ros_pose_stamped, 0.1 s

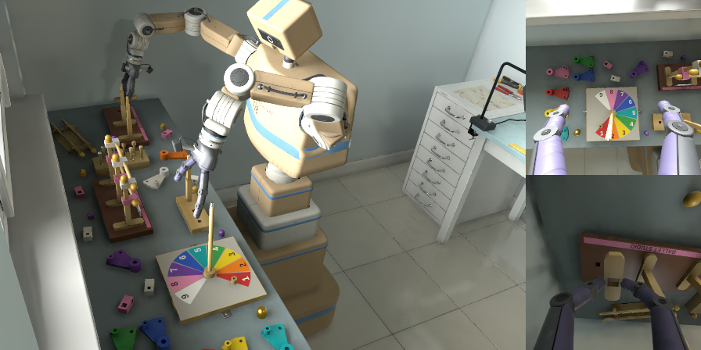R 449 -574 107, 29 3 -96, -8 100 1, 21, tips 0 -20 146, 0 18 146. L 498 376 313, 37 0 -93, 0 -100 0, 126, tips 0 75 146, 0 -74 147. Base. Camera 789 1264 1051, -40 -71 -58, -90 43 9
right_pose: {position: {x: 0.4492, y: -0.5738, z: 0.1069}, orientation: {x: -0.038, y: 0.988, z: 0.009, w: 0.148}}
right_gripper: {position: 0.0210}
right_thumb: {thumb_x: 0.0000, thumb_y: -0.0195, thumb_z: 0.1461}
right_index: {index_x: 0.0000, index_y: 0.0181, index_z: 0.1458}
left_pose: {position: {x: 0.4976, y: 0.3762, z: 0.3133}, orientation: {x: -0.982, y: 0.000, z: -0.190, w: 0.001}}
left_gripper: {position: 0.1261}
left_thumb: {thumb_x: 0.0000, thumb_y: 0.0746, thumb_z: 0.1460}
left_index: {index_x: 0.0000, index_y: -0.0740, index_z: 0.1466}
base: {forward: 0.0000, left: 0.0000, turn_left: 0.000}

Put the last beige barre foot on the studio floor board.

right_pose: {position: {x: 0.4714, y: -0.6010, z: 0.0719}, orientation: {x: -0.004, y: 0.988, z: 0.001, w: 0.153}}
right_gripper: {position: 0.0063}
right_thumb: {thumb_x: 0.0000, thumb_y: -0.0107, thumb_z: 0.1430}
right_index: {index_x: 0.0000, index_y: 0.0054, index_z: 0.1411}
left_pose: {position: {x: 0.4977, y: 0.3764, z: 0.3133}, orientation: {x: -0.982, y: 0.000, z: -0.190, w: 0.000}}
base: {forward: 0.0000, left: -0.0001, turn_left: 0.000}
